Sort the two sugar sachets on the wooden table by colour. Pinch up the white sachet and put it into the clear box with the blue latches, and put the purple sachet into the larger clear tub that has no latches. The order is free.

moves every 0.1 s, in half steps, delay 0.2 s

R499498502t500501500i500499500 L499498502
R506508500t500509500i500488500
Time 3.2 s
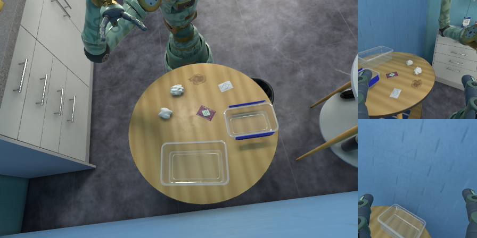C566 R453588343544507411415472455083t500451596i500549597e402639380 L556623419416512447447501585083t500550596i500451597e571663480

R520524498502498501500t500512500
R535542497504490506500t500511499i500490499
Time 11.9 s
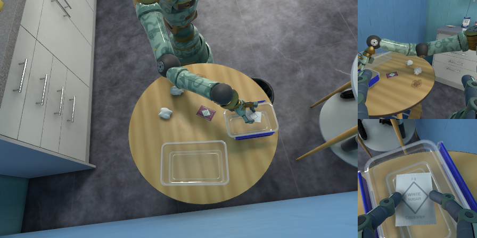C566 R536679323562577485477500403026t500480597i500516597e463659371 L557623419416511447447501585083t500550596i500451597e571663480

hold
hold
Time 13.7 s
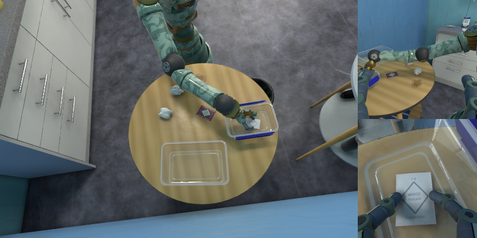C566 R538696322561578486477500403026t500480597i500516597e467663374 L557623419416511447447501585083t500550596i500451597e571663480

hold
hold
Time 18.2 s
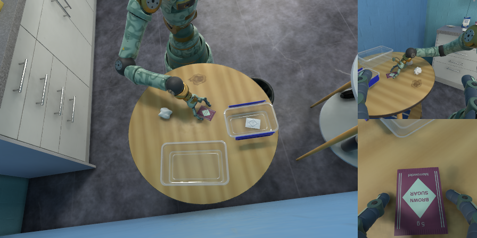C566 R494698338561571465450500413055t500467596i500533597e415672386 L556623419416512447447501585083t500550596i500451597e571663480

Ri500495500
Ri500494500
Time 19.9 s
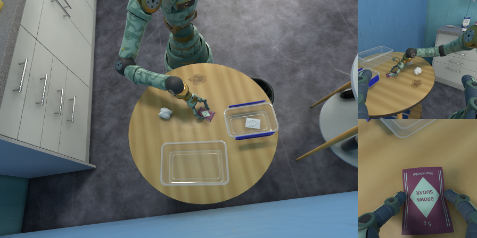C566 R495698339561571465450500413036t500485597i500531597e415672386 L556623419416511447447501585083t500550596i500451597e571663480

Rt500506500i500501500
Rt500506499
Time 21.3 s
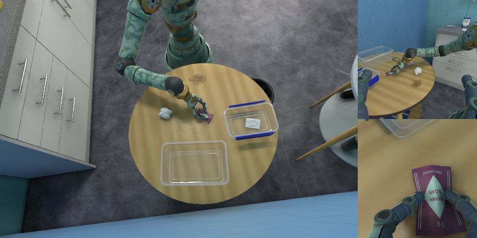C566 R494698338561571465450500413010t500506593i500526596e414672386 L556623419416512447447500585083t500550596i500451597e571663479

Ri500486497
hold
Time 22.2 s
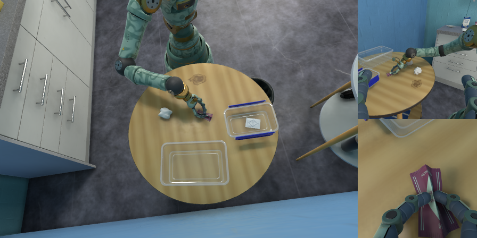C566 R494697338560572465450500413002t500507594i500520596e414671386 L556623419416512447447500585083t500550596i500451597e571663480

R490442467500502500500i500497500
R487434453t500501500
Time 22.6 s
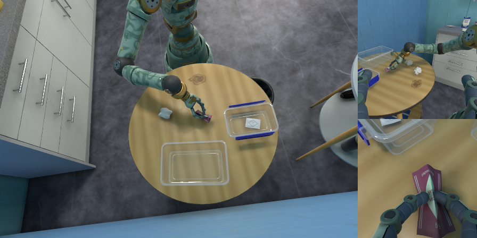C566 R493686332560572464449500414004t500506595i500521596e416666381 L556622419416512447447501585083t500550596i500451597e571663480

R478448423
R476458416
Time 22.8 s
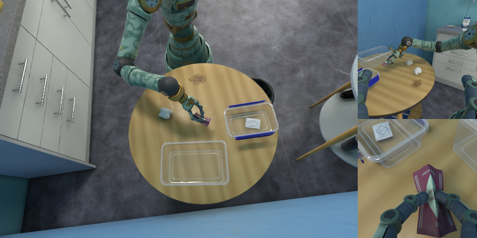C566 R492681327560572464449500414005t500505595i500521597e417665379 L556622419416512447447501585083t500550596i500451597e571663480

R475468413500502500500
R474478411 L499500504
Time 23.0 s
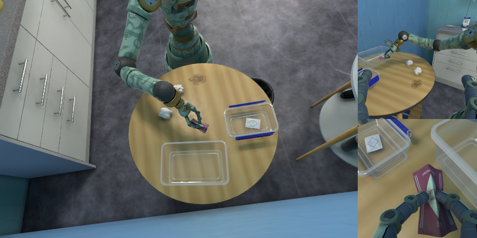C566 R489674315560572464449500414005t500506595i500521597e423661374 L556622419416512447447501585083t500550596i500451597e571663480

R475490411
R477500418497502501500
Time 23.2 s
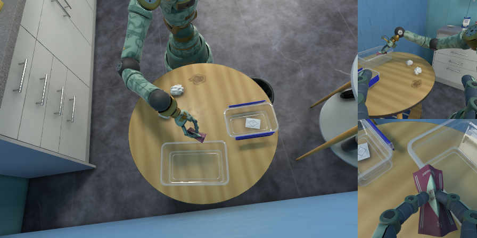C566 R486671305560572464448500414005t500506595i500521597e429658371 L556623419416512447447500585083t500550596i500451597e570663480

R480506436
R485508457
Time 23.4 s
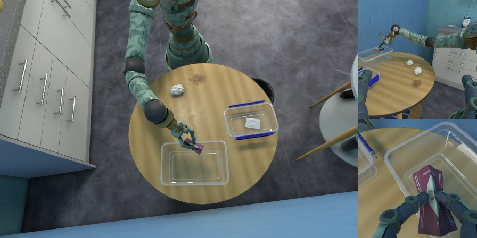C566 R484671295560572464448500414004t500506595i500521597e436653367 L556623419416512447447500585083t500550596i500451597e570663480

R492506480500500500500
hold
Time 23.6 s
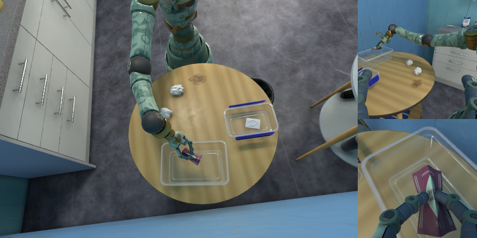C566 R482672289560572463448499415004t500506595i500521597e442648365 L556623419416512447447500585083t500550596i500451597e570663480

hold
hold
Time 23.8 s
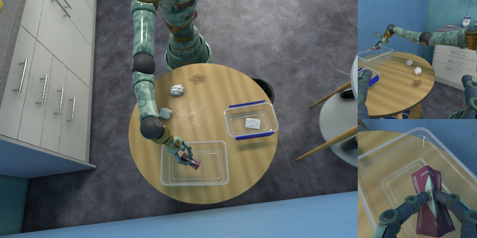C566 R482672287560572464448500414004t500506595i500521597e444647365 L556623419416512447447500585083t500550596i500451597e570663480

hold
hold
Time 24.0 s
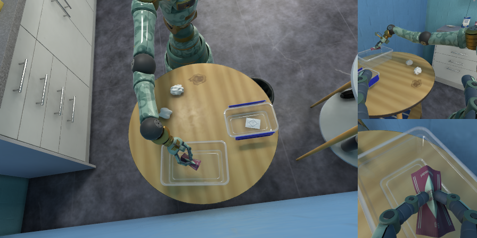C566 R481672287560572464448500414004t500506595i500521597e444647365 L556623419416512447447500585083t500550596i500451597e570663480

R498498506
hold
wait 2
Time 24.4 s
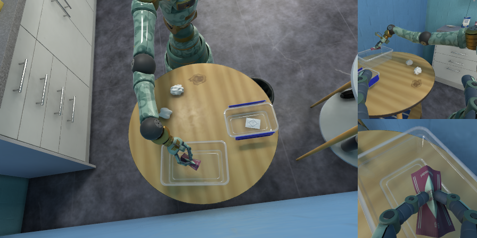C566 R481672287560572464448500414004t500506595i500521597e443647365 L556623419416512447447500585083t500550596i500451597e570663480

R500496506 L499498502
Re501502498 L499496502e502502494
R499496504e501506496 Le505504491
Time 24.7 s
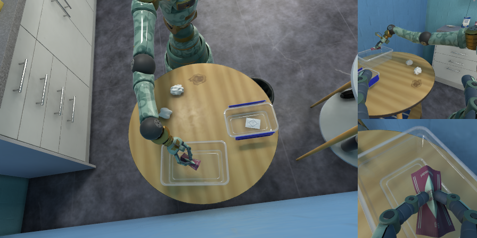C566 R481672287560572464448500415004t500506595i500521597e443647365 L556623419416512447447501585083t500550596i500451597e571663480

Re502512494 Le508508490
Re500518494 Le508510488
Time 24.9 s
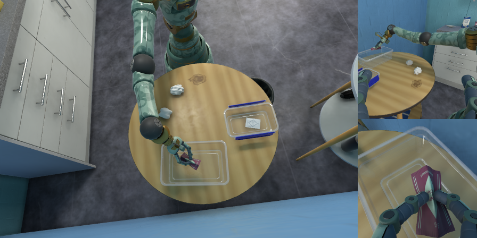C566 R481672287560572464448500415004t500506595i500521597e443648365 L556622419416512447447501585083t500550596i500451597e571663480

Re500522494 L499496504e512512485
Re500524494 Le512514483
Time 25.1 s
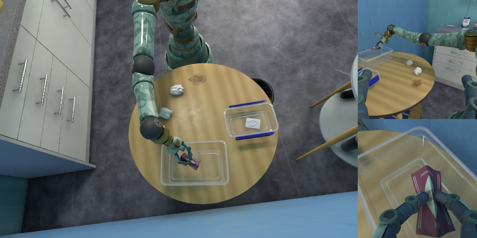C566 R481672287560572464448500415004t500506595i500521597e442651364 L556622419416512447447500585083t500550596i500451597e572665478

R500494506e501524492 Le512514483
Re503524492 Le512514483
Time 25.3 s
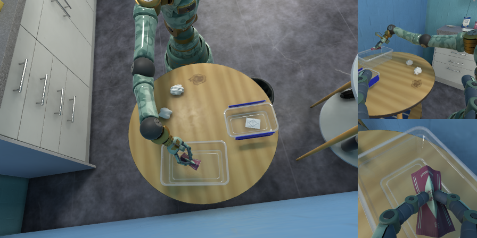C566 R481672287559572463448500415004t500506595i500521597e442652364 L556622419416512447447500585083t500550596i500451597e573665478

R499496504e505522491 Le513514481
Re505522491 Le513514481
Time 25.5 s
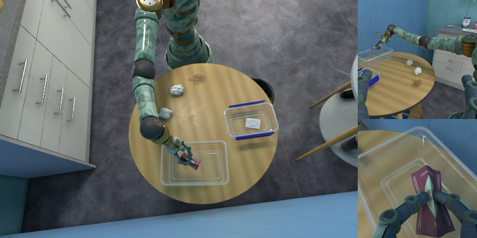C566 R481672287559572464448500415004t500506595i500521597e441656363 L556622419416512447447501585083t500550596i500451597e575668475

Re505524491 Le513514481
Re508524490 Le511514480
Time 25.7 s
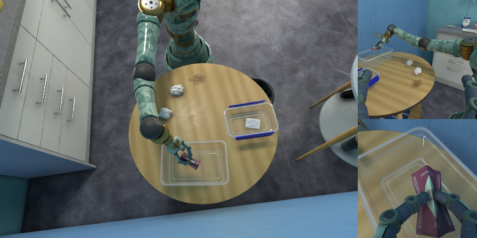C566 R481672287559572463448500415004t500506595i500521597e441659362 L556622419416512447447500585083t500550596i500451597e576669473

R499498504e510522491 Le511512480
Re509518492 L499500504e508510484
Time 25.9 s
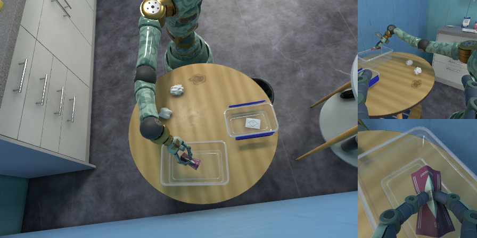C566 R481672287560572463448500415004t500506595i500521597e441662361 L556622419416512447447500585083t500550596i500451597e578671471

R499498504e508514494 Le506510487
Re508510494 L499500502e504508489
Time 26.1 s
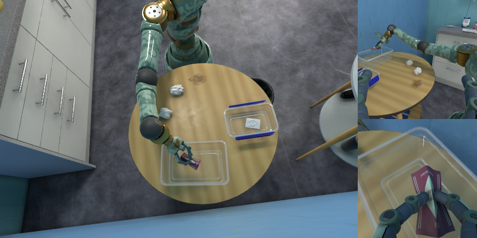C566 R481672287560572464448500415004t500506595i500521597e442664360 L556622419416512447447500585083t500550596i500451597e579672470

R499502504e508508496 Le503506491
Re506504496
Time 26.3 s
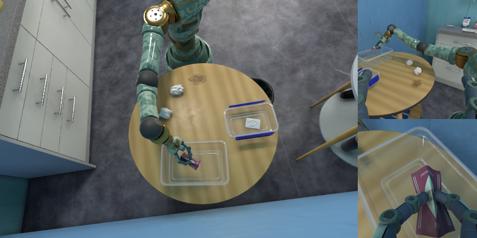C566 R481672287560572463448500415004t500506595i500521597e442666360 L556622419416512447447501585083t500550596i500451597e579672469

hold
R501498504
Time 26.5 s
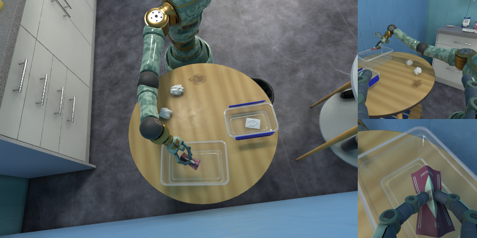C566 R481672287560572463448500415004t500506595i500521597e442667359 L556622419416512447447501585083t500550596i500451597e580673468

hold
hold
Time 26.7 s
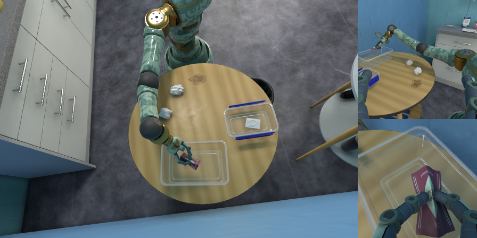C566 R481672287560572463448500415004t500506595i500521597e442667359 L556622419416512447447500585083t500550596i500451597e580673468

hold
hold
hold
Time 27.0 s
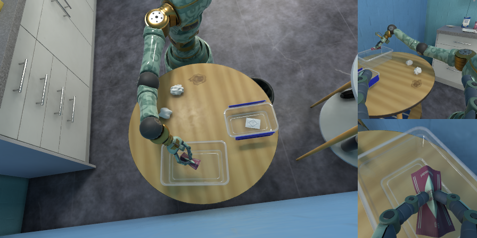C566 R481672287560572463448500415004t500506595i500521597e442667359 L556622419416512447447500585083t500550596i500451597e580673468

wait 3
R499502502
R502516501
R503536497
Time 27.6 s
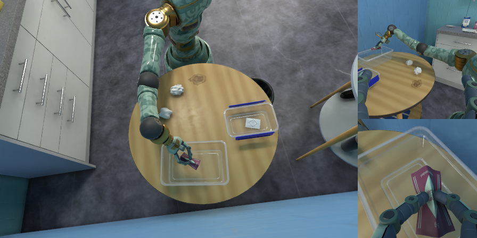C566 R481672287560572463448500415004t500506595i500521597e442667359 L556622419416512447447500585083t500550596i500451597e580673468

R506558489
R509572486
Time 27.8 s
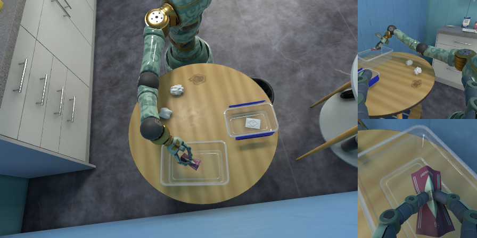C566 R482675287560572463448500415004t500506595i500521597e442669360 L556622419416512447447501585083t500550596i500451597e580673468

R508574490
R504566493
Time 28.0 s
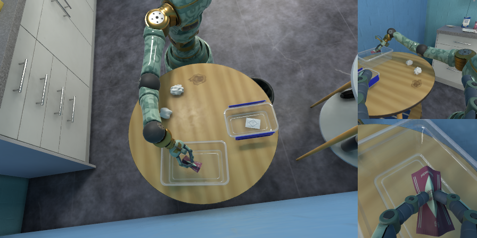C566 R482682285560572464448500415004t500506595i500521597e444671360 L556622419416512447447500585083t500550596i500451597e580673468

R501550496500500500500
R503532499
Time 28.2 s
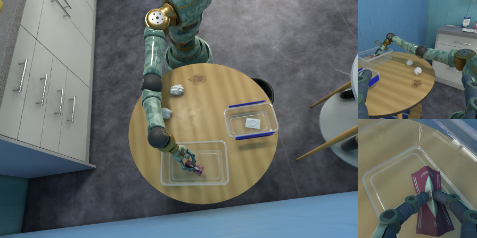C566 R483688284560572464448500415004t500506595i500521597e444673360 L556623419416512447447500585083t500550596i500451597e580673468

R501514503
hold
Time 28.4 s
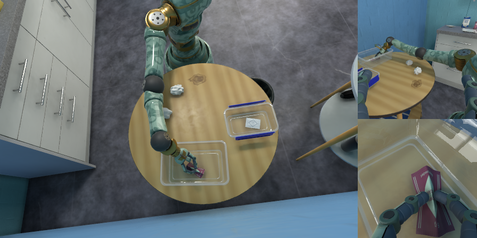C566 R484694283560572464448500414004t500506595i500521597e445674360 L556622419416512447447500585083t500550596i500451597e580673468

R499500504
hold
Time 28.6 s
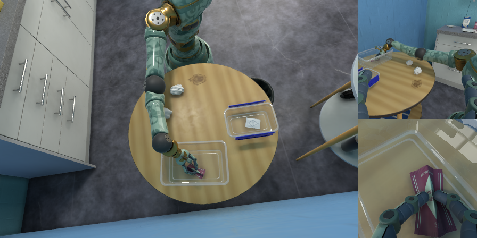C566 R484697283560572464448500414004t500506595i500521597e446675360 L556622419416512447447501585083t500550596i500451597e580673468

hold
R501496504i500495499
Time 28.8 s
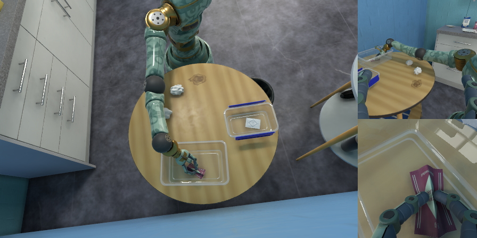C566 R484697283560572464448500414004t500506595i500521597e446675360 L556622419416512447447501585083t500550596i500451597e580673468

Rt500491503i500499500
R499496504t500472504i500508500
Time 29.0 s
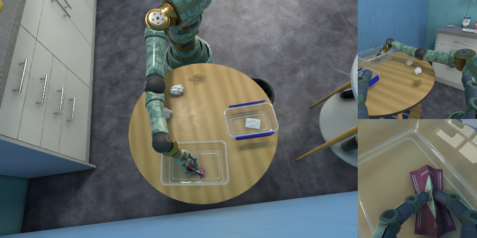C566 R484697283560572464448500414004t500506595i500521597e446674360 L556623419416512447447501585083t500550596i500451597e580673468

R499492504t500464502i500515500
R498482506t500465498
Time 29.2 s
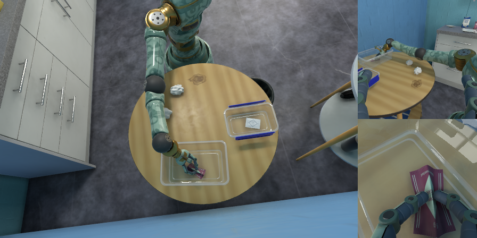C566 R484696283560572464448500414010t500501596i500521597e446674360 L556623419416512447447500585083t500550596i500451597e580673468

R498468506t500477496
R497446508t500491498i500504500
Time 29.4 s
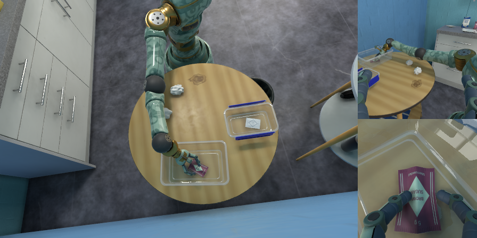C566 R484696283560572464448500414034t500482599i500527597e446674360 L556623419416512447447500585083t500550596i500451597e580673468

R495426509t500499500
R494414511t500502501
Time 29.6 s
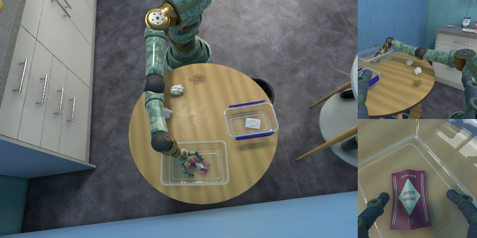C566 R484691283560572464448500414062t500462596i500535597e446672360 L556623419416512447447500585083t500550596i500451597e580673468

R493408514
R490410516t500501500
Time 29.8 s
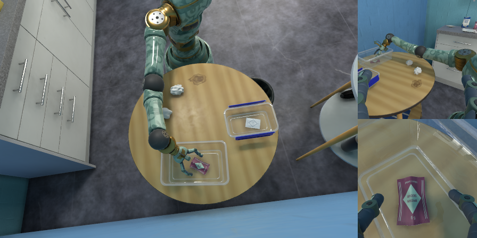C566 R483683283560572464448500415063t500462596i500536597e446667359 L556622419416512447447500585083t500550596i500451597e580673468

R491418514
R493436514
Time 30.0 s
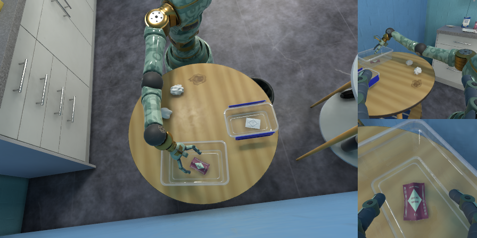C566 R482673285560572464448500415062t500463597i500536597e446662359 L556622419416512447447500585083t500550596i500451597e580673468

R491456514
R492476510
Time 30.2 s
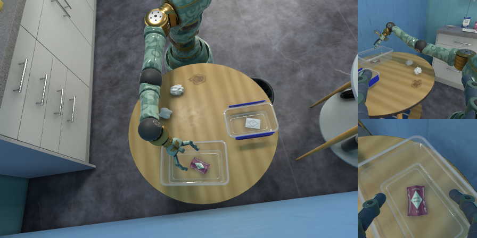C566 R481664286560572464448500415062t500463596i500536597e447658359 L556622419416512447447501585083t500550596i500451597e580673468

hold
hold
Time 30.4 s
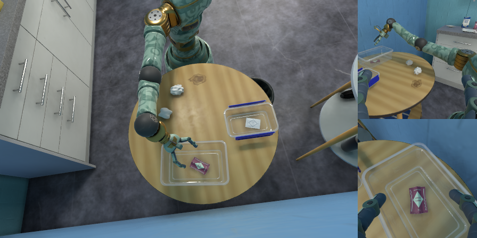C566 R480661287560572464448500415062t500463596i500536597e446657359 L556623419416512447447500585083t500550596i500451597e580673468

hold
hold
